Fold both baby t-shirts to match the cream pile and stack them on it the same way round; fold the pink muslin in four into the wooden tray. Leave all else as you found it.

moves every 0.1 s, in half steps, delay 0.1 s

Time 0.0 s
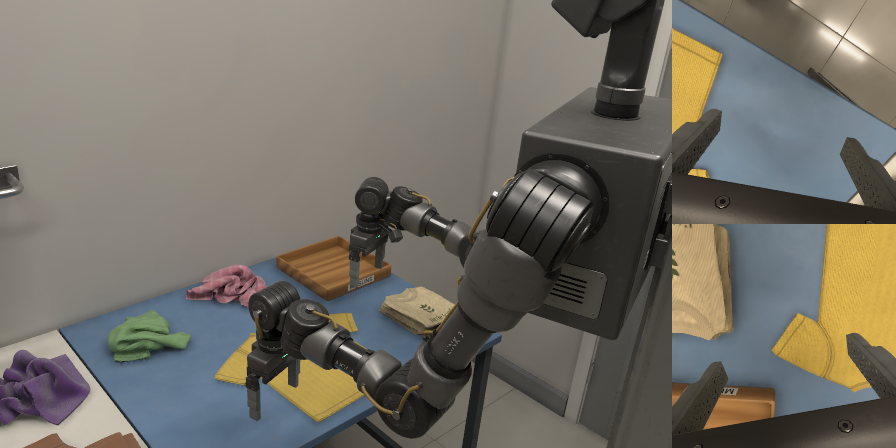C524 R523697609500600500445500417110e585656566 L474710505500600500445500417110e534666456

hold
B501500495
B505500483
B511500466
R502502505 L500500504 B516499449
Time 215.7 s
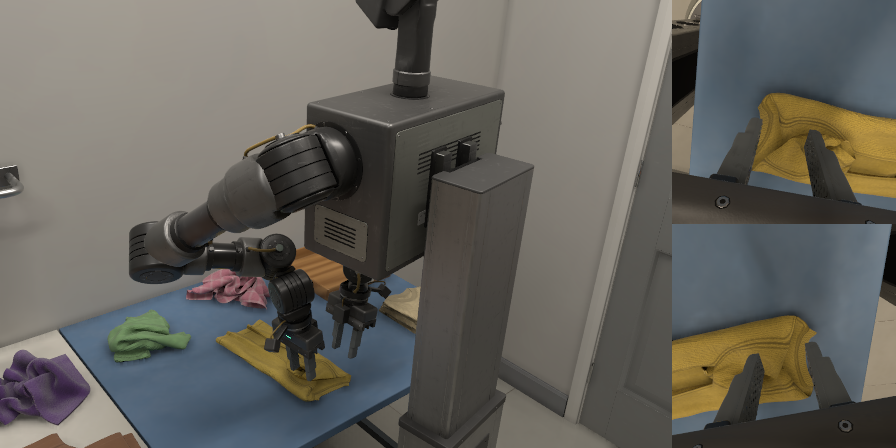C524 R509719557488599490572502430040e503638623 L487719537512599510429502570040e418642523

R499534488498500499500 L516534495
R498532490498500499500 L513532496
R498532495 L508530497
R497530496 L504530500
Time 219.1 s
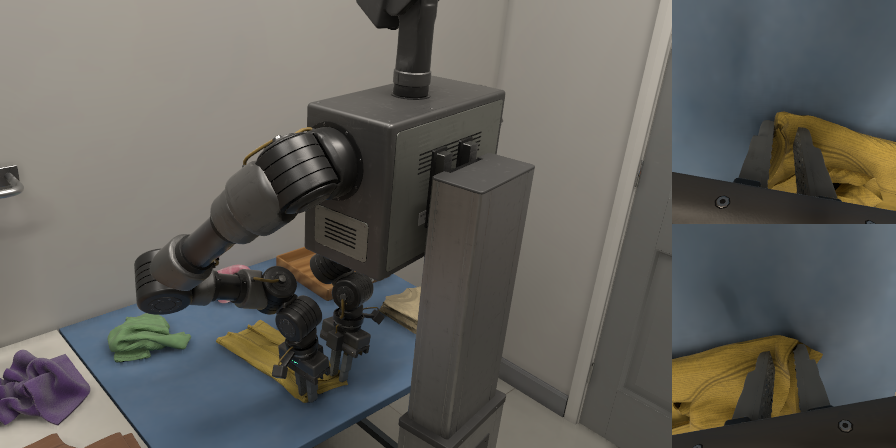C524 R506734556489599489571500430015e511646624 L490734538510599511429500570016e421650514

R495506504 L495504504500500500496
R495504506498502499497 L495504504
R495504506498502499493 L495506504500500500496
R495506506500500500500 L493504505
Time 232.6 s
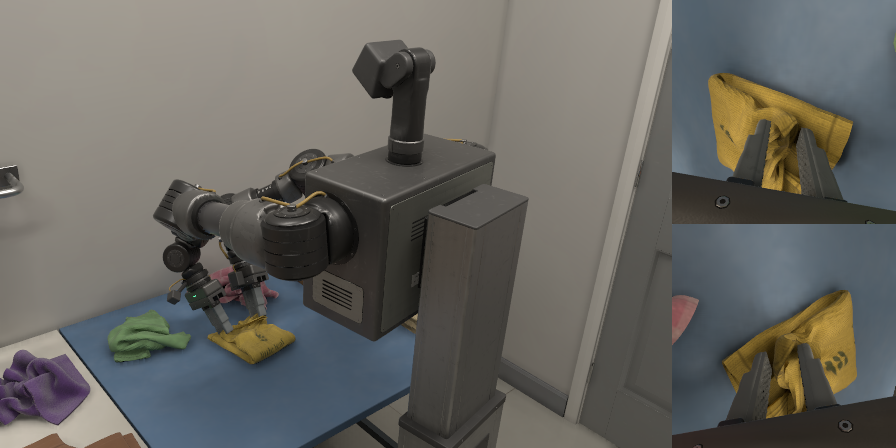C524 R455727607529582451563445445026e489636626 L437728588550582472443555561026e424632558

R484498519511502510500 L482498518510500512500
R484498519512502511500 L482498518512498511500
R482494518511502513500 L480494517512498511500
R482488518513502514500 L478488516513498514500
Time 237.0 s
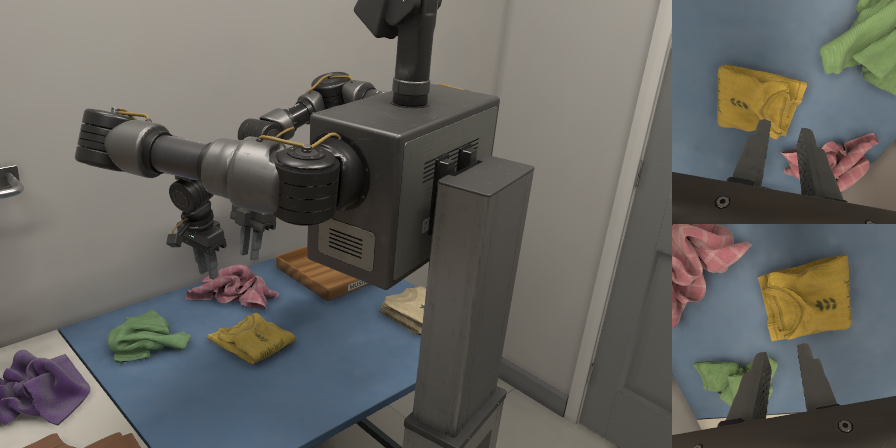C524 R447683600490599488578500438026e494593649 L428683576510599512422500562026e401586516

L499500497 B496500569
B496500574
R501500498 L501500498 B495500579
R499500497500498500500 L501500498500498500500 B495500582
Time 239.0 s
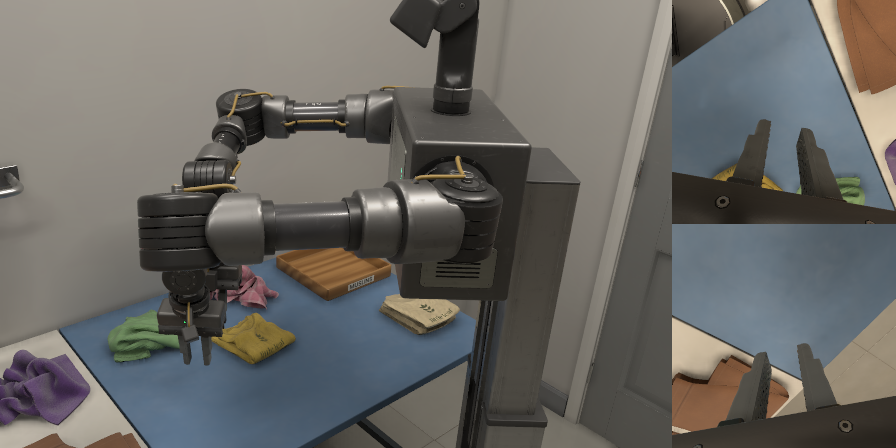C524 R447682529498599485600501495026e455593596 L445682498501599515400500505026e456586435

B489500499
B499500492
B502500481
L495502502500500500500 B500500469
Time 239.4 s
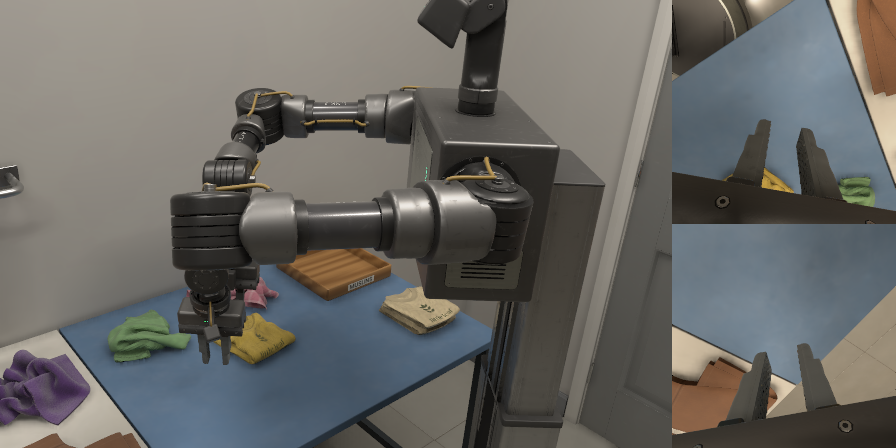C524 R447684531499599485600500493026e459594598 L445684500502599515400501507026e457586437

L513492505 B498500459
B497500450
R511494506 L512494504 B496500442
R498500504 L498500504 B497500434
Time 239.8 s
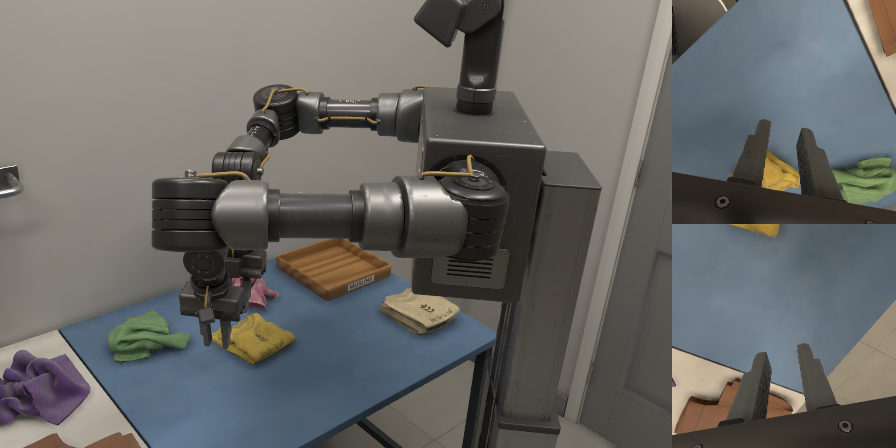C524 R453682548496599485598501480026e472593612 L447682517503599515402500520026e448586453

B497500428
B497500422
B496500420
B496500417
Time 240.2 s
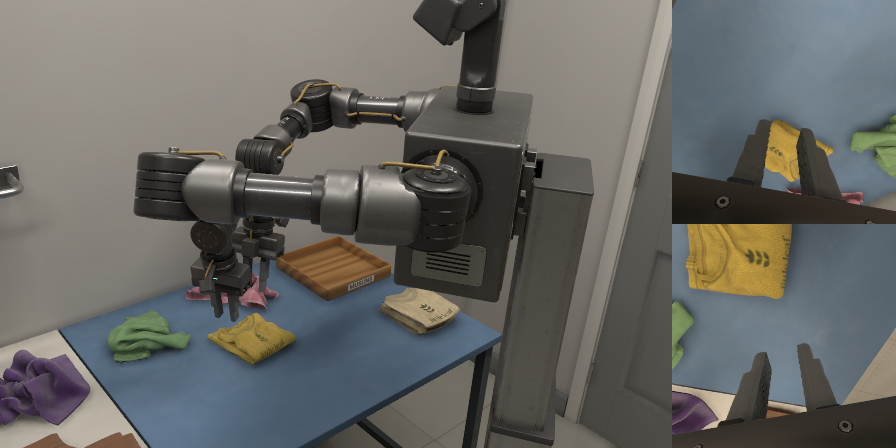C524 R461683573494599486591500459026e496593631 L449683544507599514409500541026e437586481

R509496500 B496500416
B496500415
B496500418
B496500421
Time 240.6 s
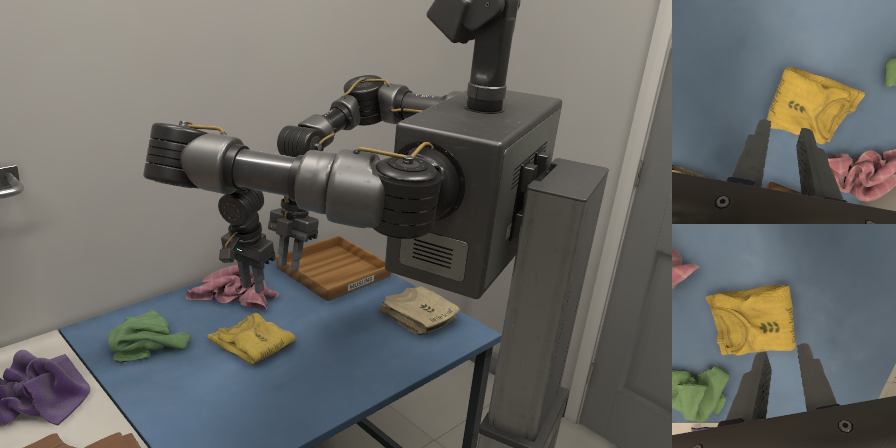C524 R480683596490599488579500438026e526593646 L460683572510599512421500561026e434586513

B497500426
B497500432
B497500440
B497500448
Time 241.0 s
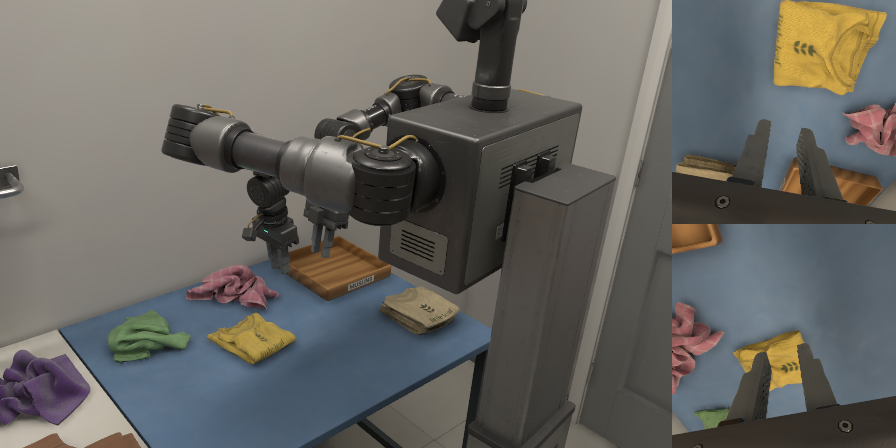C524 R498683613488599490565500424026e553593652 L474683593512599510435500576026e436586540

R496500498 B498500458
B499500467
R496500498 L496500498 B499500478
B499500489
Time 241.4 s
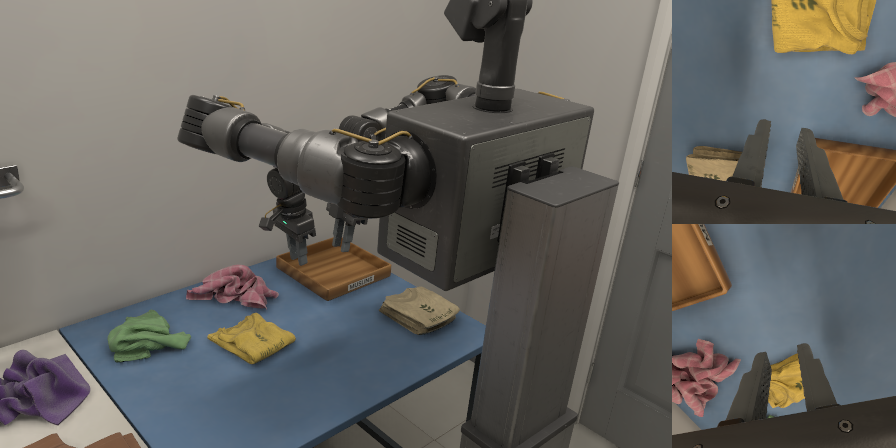C524 R508683619487599491557500418026e567593652 L482683602513599509443500582026e439586553

R497500496 L497500496
hold
hold
hold
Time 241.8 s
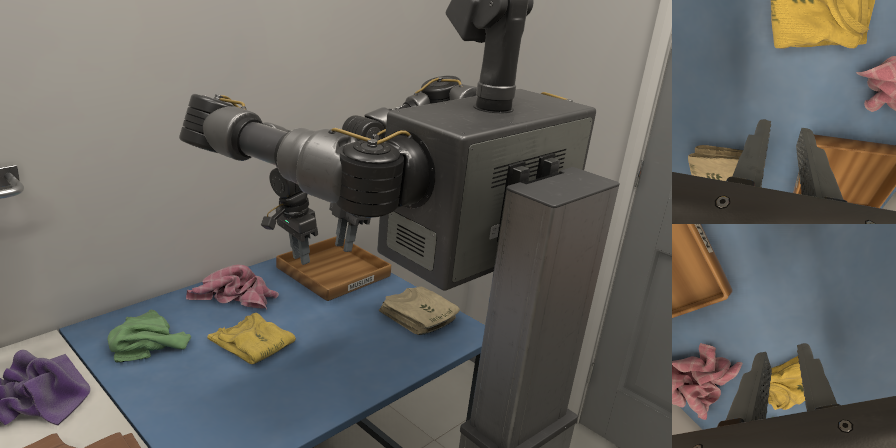C524 R508683619487599492557500418026e567594652 L482683601513599509443500582026e439586553

hold
hold
hold
hold
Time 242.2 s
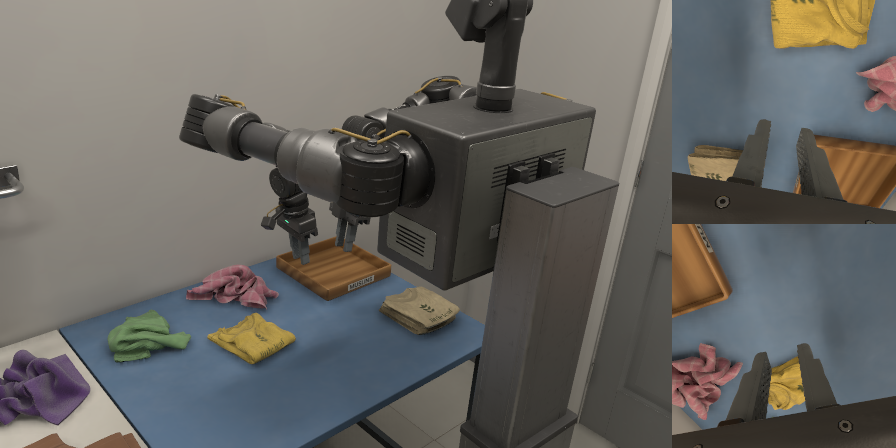C524 R508683619487599491557500418026e567594652 L483683602513599509443500582026e439586553

R485512485501496503516 L489512483499496502516
R469526473501492503500 L478526468500492504500
R454538458501488503500 L467538454500488504500
R446540452502488505500 L462542447502486505500
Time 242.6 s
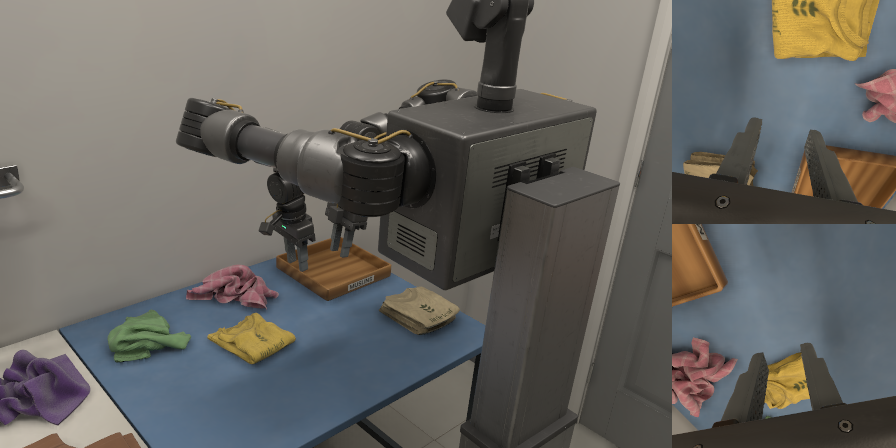C524 R503687615486599491560501420042e562597648 L479687597510599509439499580042e436589550

R440546446502486505500 L457548440501484507500
R440550446502484505500 L455550439500484509500
R440552446503484508500 L457552440500484509500e476530459
R443554448503486508500 L458552442501486507500e479530458
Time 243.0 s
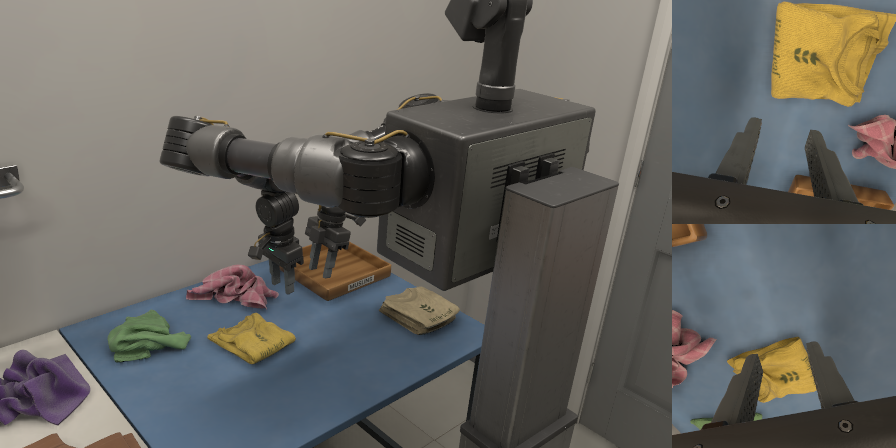C524 R491697604483598491568505427042e551605638 L470697584504599510431495572042e431595541

R448552453503488508500 L463552449501488507500e483534462
R452554457501490507500 L466554458501488507500e489536469
R458554465501492507500 L468556466503490508500
R464554470501494507500 L474554473503492508500
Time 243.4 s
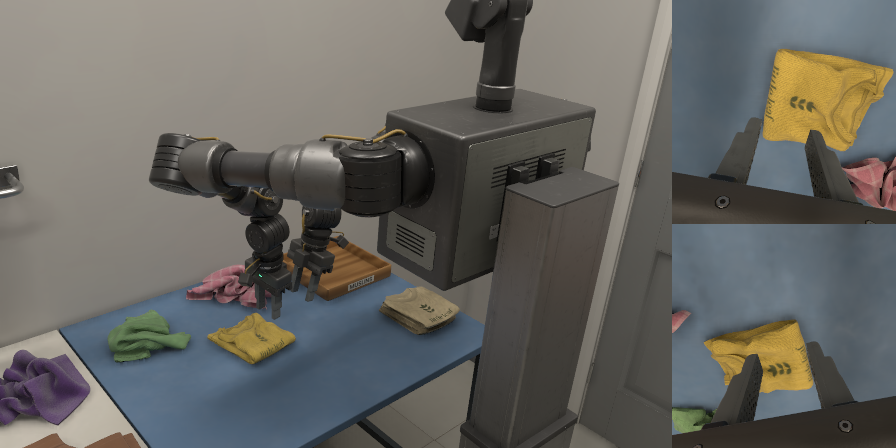C524 R481708595480597490573508432042e544613628 L463708576498599511426491566042e428602534

R468556475503494508500 L477556475500494509500
R472558476503494508500 L480556478501494507500
R476554481501496507500e489536461 L484554483502496505500
R482548486500498504500e492528467 L487548486500496504500
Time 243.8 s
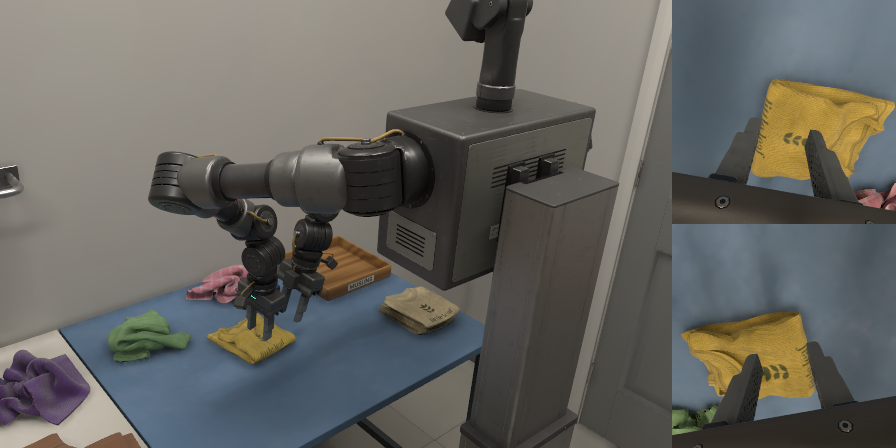C524 R475719591476596490575513435042e541621619 L459719571493599512424487563042e428610531

R488540492500498504500 L492542494
R496534495 L496536498e506538485
R498528499e505528482 L500528500
R498522499e506528485 L499520497
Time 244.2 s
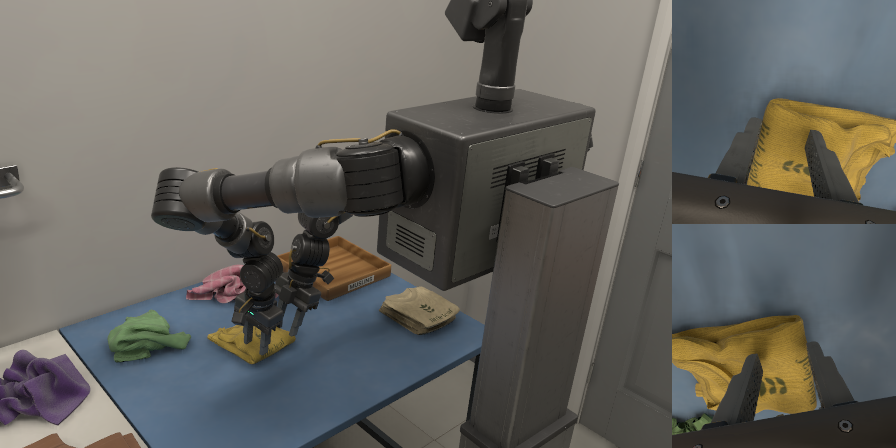C524 R473727589474596490576514436042e540626614 L457727570492599511423486563042e430617529

L500512500
L500504500
R502500501
hold
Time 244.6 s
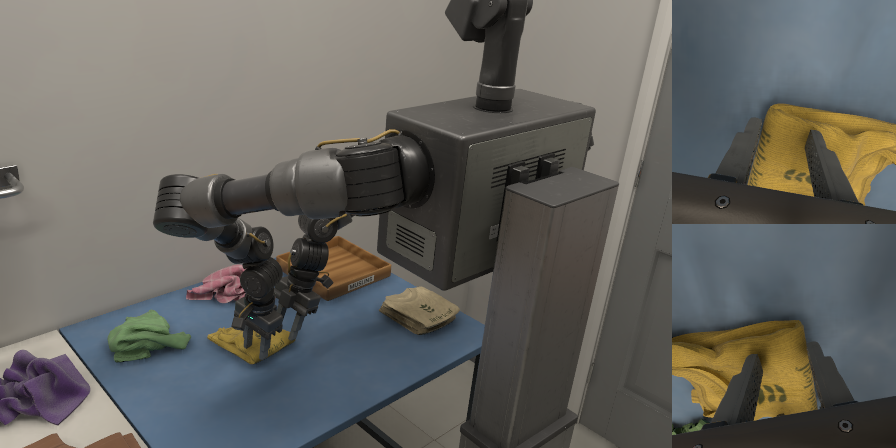C524 R473728589474596490576514436042e541628613 L457728570492599511423486563042e430618529

hold
hold
R501508498 L500508500
R503516499 L500516500
R503522499501502498500 L503522499
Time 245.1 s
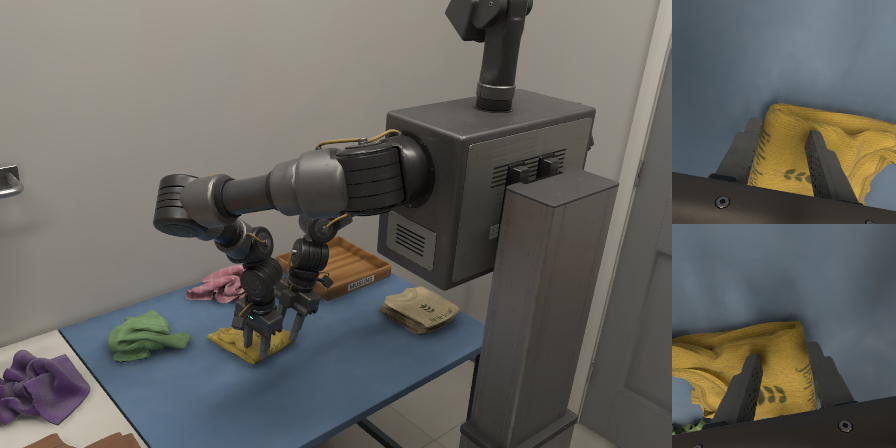C524 R473729589474596490576514436042e541630612 L457729570491599511423486563042e430619529

R502518501 L503520499
R503512499
hold
L502500501
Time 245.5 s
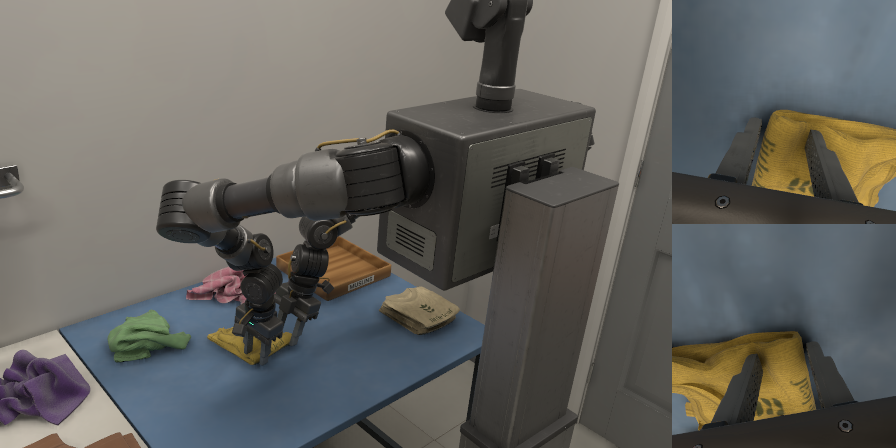C524 R474733589474596491575514435042e541631610 L458733570492599511423486563042e431621529

R500500500
hold
hold
hold
R500500500
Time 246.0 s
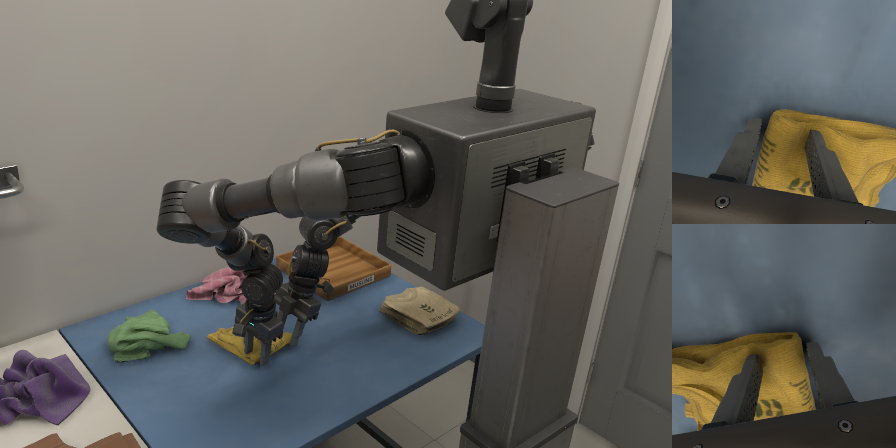C524 R474733589474596491575514435042e541631610 L458733570491599511423486563042e431621529

R500502500 L500502500
R500506500 L500506500
R498506499 L500506500
R498506499 L500506500
R498506499 L500506500
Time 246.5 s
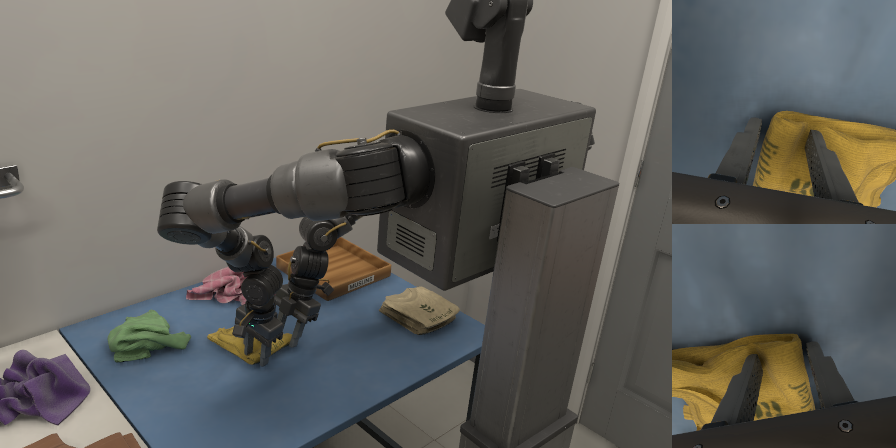C524 R474734589474596491575514435042e541632609 L458734570491599511423486563042e431622529

L500506500
L499506502
R499504502498500499496 L499504502500500500496
R496504503 L496504503
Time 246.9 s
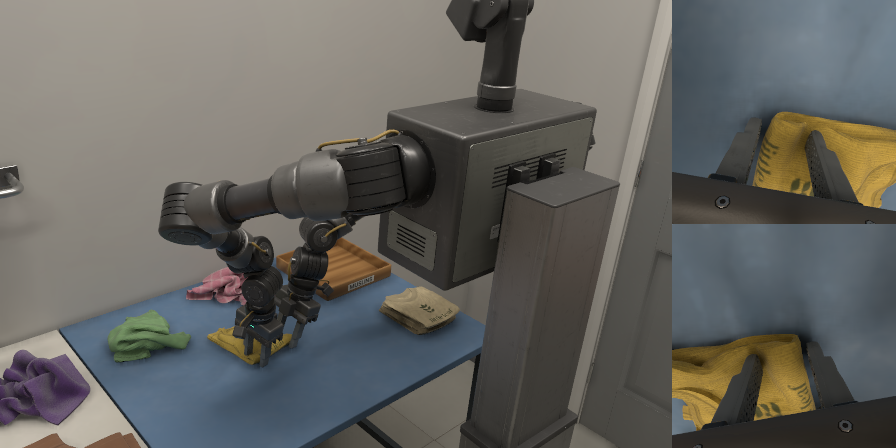C524 R474734589474596491575514435042e541632609 L458734570491599512423486563042e432622529

R495504504500500500491 L496504503500500500492
R496506503 L496504503
R496504503500500500495 L496504503501502498494
R496504503498500499500
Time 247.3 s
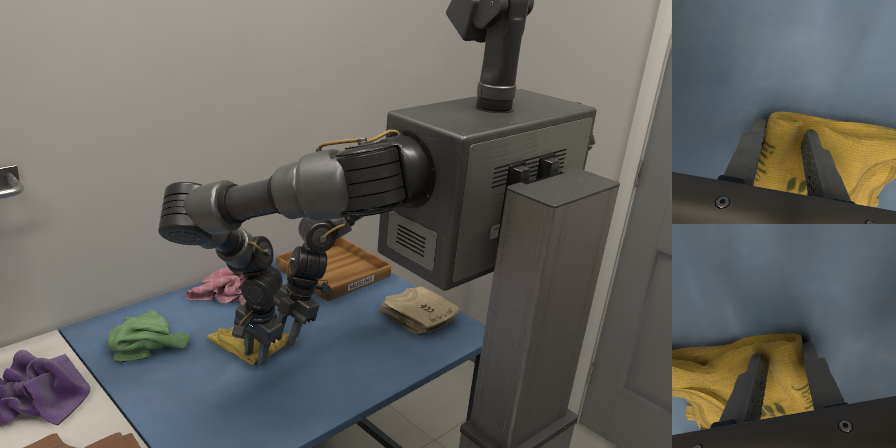C524 R473734590474596491575515435029e540632608 L457734571491599512424485563028e432622529

R496506503498500499495 L496506503498500499496
R495506504 L495506504
R495506504498500499496 L495504504498500499495
R495504504 L494504503
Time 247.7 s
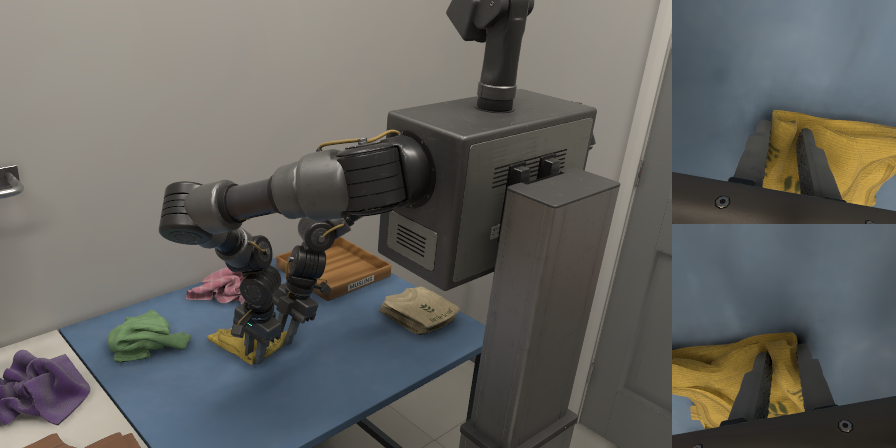C524 R472734590474596490575514435021e540632607 L456734572491599512424485563021e432622529

R495506504500500500495 L494506503501500498495
R495506504 L494506503
R495506504501500498494 L494506503500500500494
L494506503
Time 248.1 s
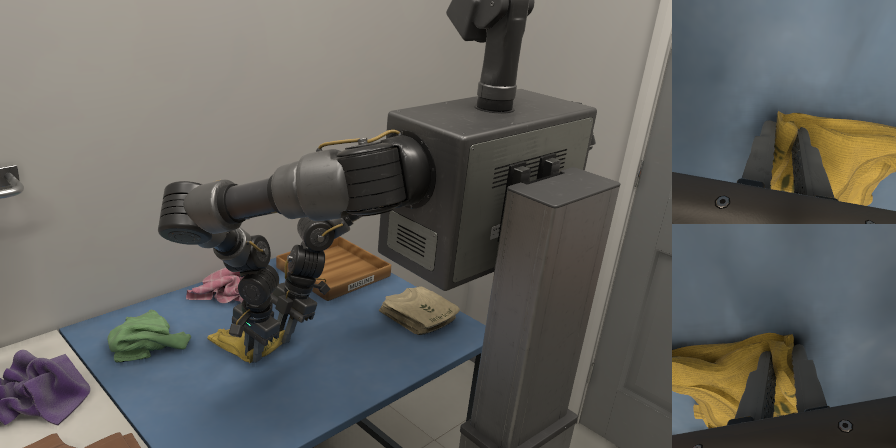C524 R471733591474596491575514435013e540632606 L455734572491599513424485563012e431622529

R495506504498500499496 L495506504498500499496
R495506506 L494504503
R495506506498500499495 L495506504498500499495
R497506505501500498495 L494506503500500500495
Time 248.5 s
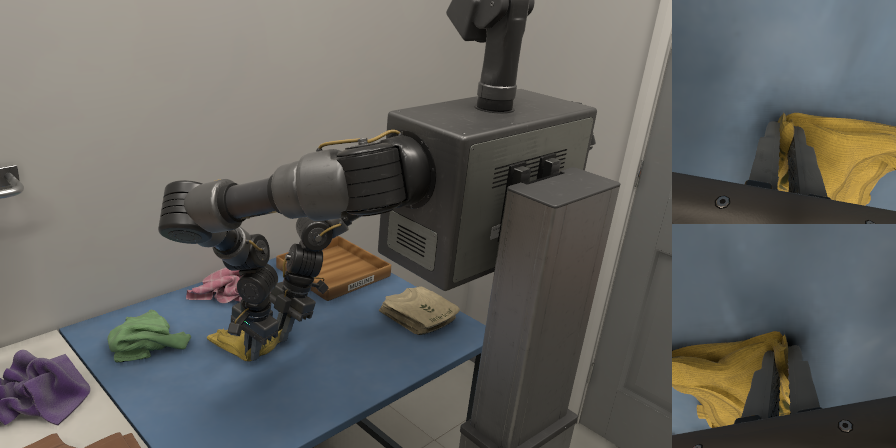C524 R470733592474596490575514436008e539632605 L455734573491599512424486563007e432622530

L495506504
hold
hold
hold
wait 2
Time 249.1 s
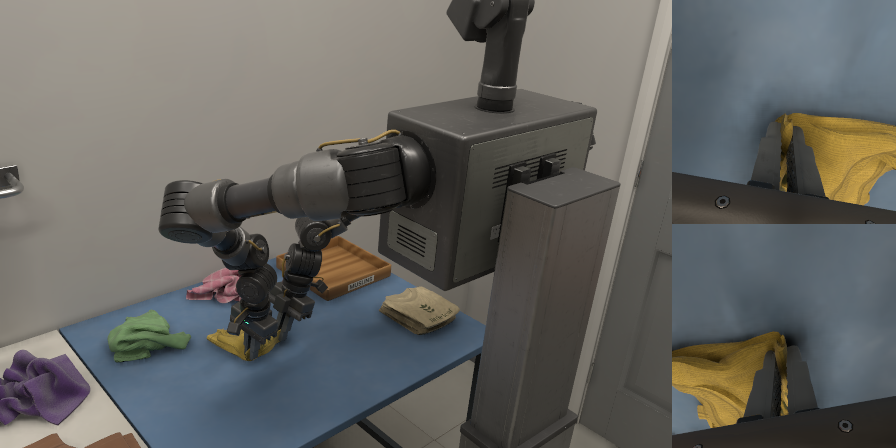C524 R470733592474596490575514436008e539632605 L454734573491599512424485563007e432622530

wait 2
R501498503 L500494500
R503488504 L500484500498498499500
R504480505 L500478500
R504478505 L503476499
R504484502499500502500
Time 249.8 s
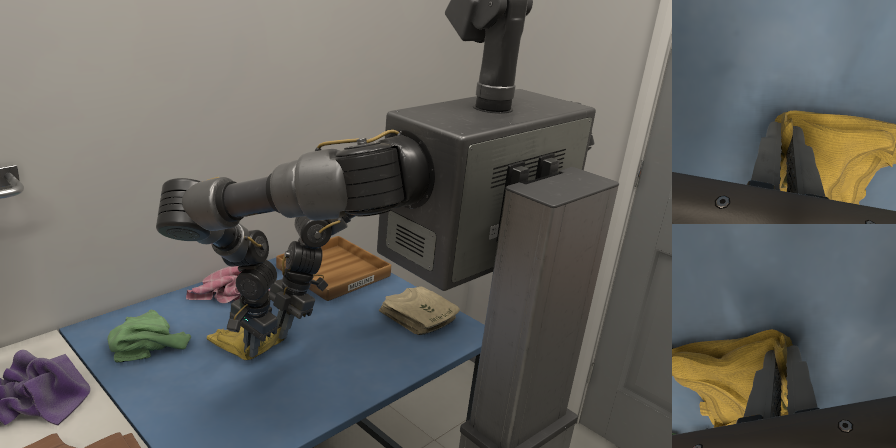C524 R470731592474596491575514436007e540630609 L454731573492599511423486562007e430619529

R503492499
hold
L500500500
hold
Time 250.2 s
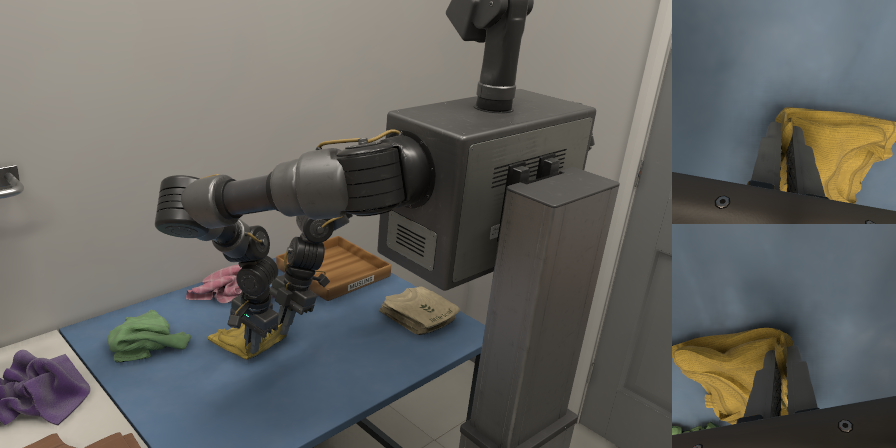C524 R471729592474596490575514435007e540629611 L455729573491599511423486563007e430619529

R500484500 L499484502
R502456501502502501500 L500456504502504501500
R503436506504504502500 L501436512503506504500
R510434512504506505500 L507434517504506505500e492456512
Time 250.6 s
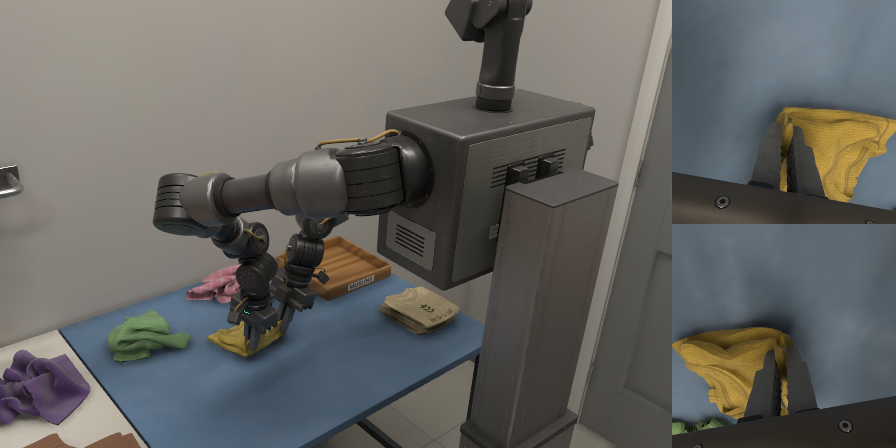C524 R471724593473596491574515435007e541625616 L455724573491599512424485564007e428614529

R519442521504508505500 L516442526504506505500
R529452531503508504500 L523450534503508504500
R538466535502508501500 L532464539501508503500
R547480540501508498500e534480551 L543478543502508501500
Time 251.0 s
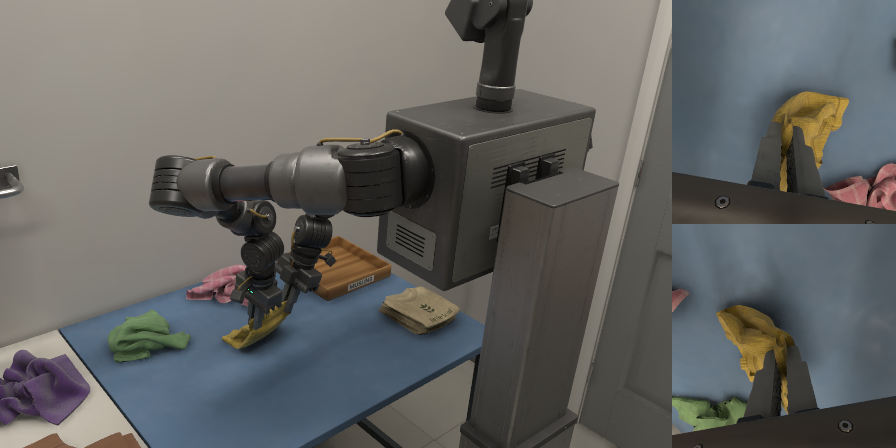C524 R475713597470595495571518432007e546619627 L458712579489598515428482567007e429608534

R556488545502508496500e539482551 L555488546502508496500
R568492551503508495500e546486555 L565492554503508495500
R577494556504508493500e552488556 L573494560505508494500
R583494561505508491500e555484555 L579494565505508494500
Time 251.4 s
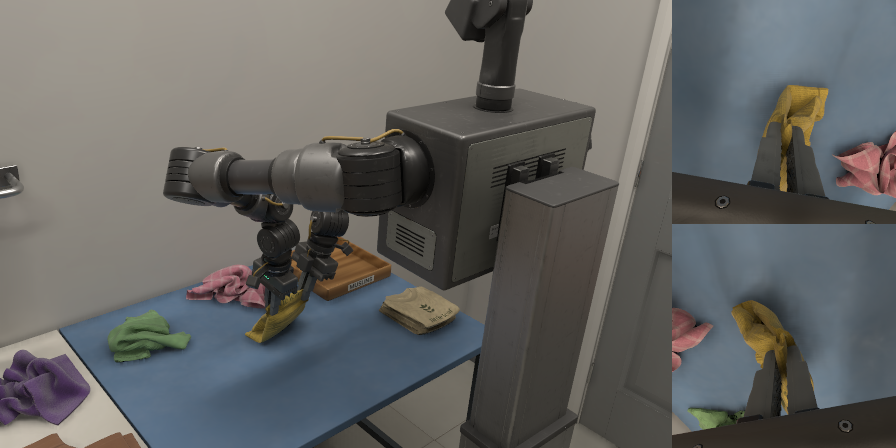C524 R487710606472596498567518428007e555616638 L469710589492598517431482570007e436609545

R586496565506506492500 L581494569506506492500
R584496564506506492500 L581496569506506492500
R582498563506504492500 L581498566506506492500e551510553
R582498563505504491500 L580498564504506493500e557506556
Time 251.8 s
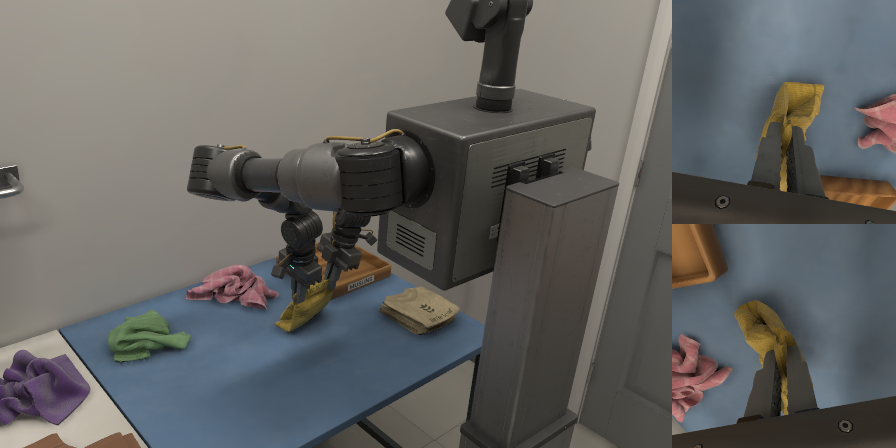C524 R504709619477597503565517426007e567614648 L485709602498598521433483573007e445611556

R584500564505504491500 L581498566504504493500e558508553
R585500566504504493500 L584498568504504493500e562512550
R586498569504504493500 L586498569506504492500e566514547
R588498570504504493500 L586498569506504492500e567514544
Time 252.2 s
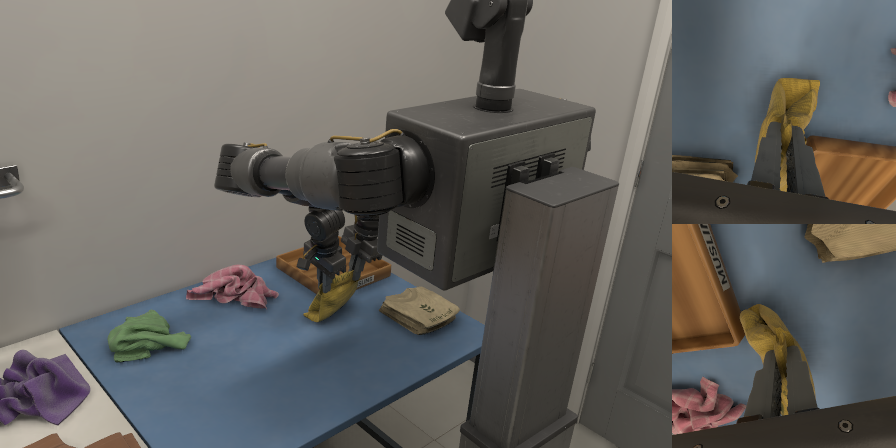C524 R520709632483598507564516425007e581611656 L502709616504597524435484574007e458613566

R585498566505504491500 L582500567505502491500e569514540
R579500561505502491500 L580498564504502493500e570510538
R574498558505502491500 L575498559504502493500e567508532
R566500550502502492500 L566498550504502493500e560506527
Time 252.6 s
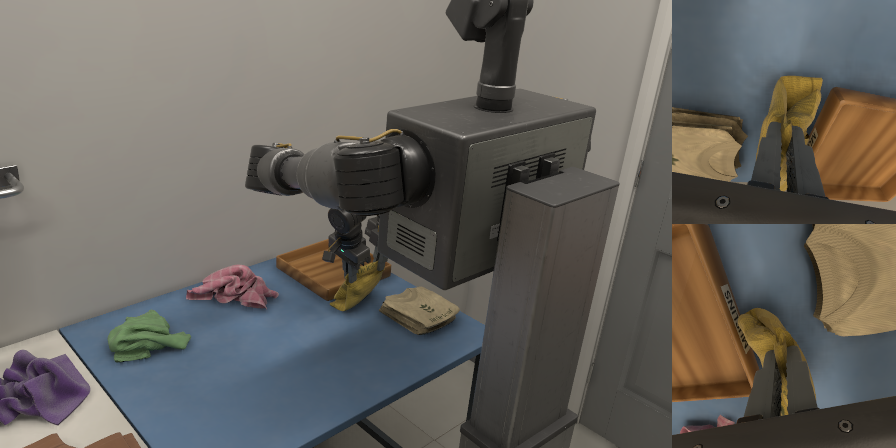C524 R537709645488599510563515424007e594607661 L518709629509596526435486575007e472616574

R561496543502502492500 L558494544504502493500
R558492537504502493500 L556490536504502493500
R552484525503500495500 L551484524
R547480513503500495500 L546480510503502495500
